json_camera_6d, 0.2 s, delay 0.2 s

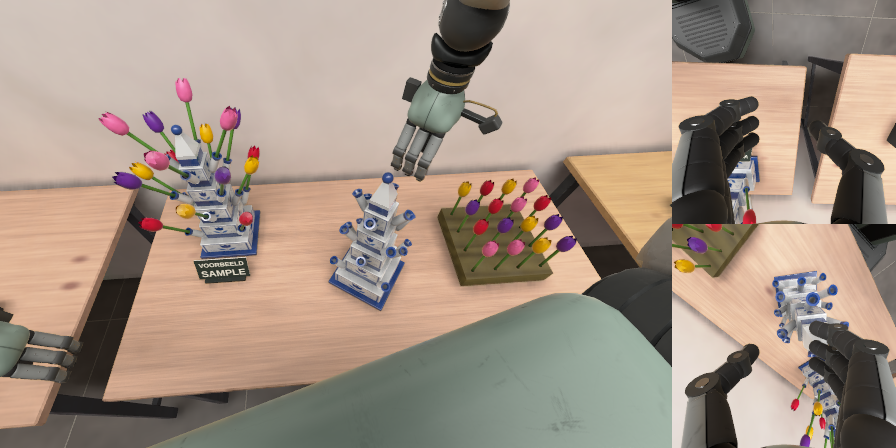R 154 -126 549, -5 54 84, -54 69 -48, 55, tips 0 -37 145, 23 36 147, 0 36 147, -23 36 147. L -501 240 505, -1 56 83, -100 2 -2, 55, tips 0 38 145, 23 -36 147, 0 -36 147, -23 -36 147. Base. Head -19 55. Camera 828, 0 -57 -82
{"right": {"position": [0.154, -0.126, 0.549], "rotation": [0.839, 0.476, -0.262, -0.542, 0.691, -0.479], "gripper": 0.055, "thumb": [0.000, -0.037, 0.145], "index": [0.023, 0.036, 0.147], "middle": [0.000, 0.036, 0.147], "ring": [-0.023, 0.036, 0.147]}, "left": {"position": [-0.501, 0.240, 0.505], "rotation": [0.034, 0.826, -0.563, -0.999, 0.024, -0.025], "gripper": 0.055, "thumb": [0.000, 0.038, 0.145], "index": [0.023, -0.036, 0.147], "middle": [0.000, -0.036, 0.147], "ring": [-0.023, -0.036, 0.147]}, "base": [0.000, 0.000, 0.000], "head": [-0.330, 0.967]}

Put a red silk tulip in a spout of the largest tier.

{"right": {"position": [0.237, -0.143, 0.606], "rotation": [0.776, 0.590, -0.223, -0.621, 0.653, -0.434], "gripper": 0.056, "thumb": [0.000, -0.038, 0.145], "index": [0.023, 0.036, 0.147], "middle": [0.000, 0.036, 0.147], "ring": [-0.023, 0.036, 0.147]}, "left": {"position": [-0.500, 0.239, 0.505], "rotation": [0.034, 0.826, -0.563, -0.999, 0.023, -0.026], "gripper": 0.056, "thumb": [0.000, 0.038, 0.145], "index": [0.023, -0.036, 0.147], "middle": [0.000, -0.036, 0.147], "ring": [-0.023, -0.036, 0.147]}, "base": [0.000, 0.000, 0.000], "head": [-0.330, 0.967]}
